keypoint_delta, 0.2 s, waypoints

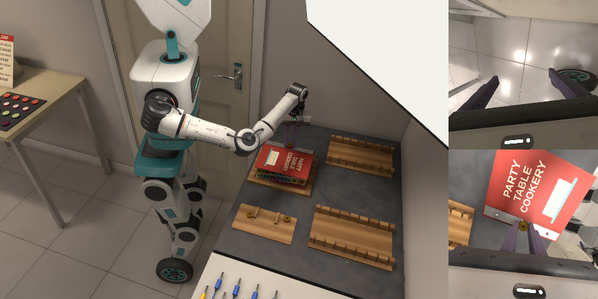R 265 942 1085, 0 100 0, -99 0 12, 23. L -415 1467 1481, -34 94 3, 94 34 -5, 128. Base. Camera 1860, -1 67 75, 100 2 0

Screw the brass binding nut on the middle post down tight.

R500499499511500480491500518
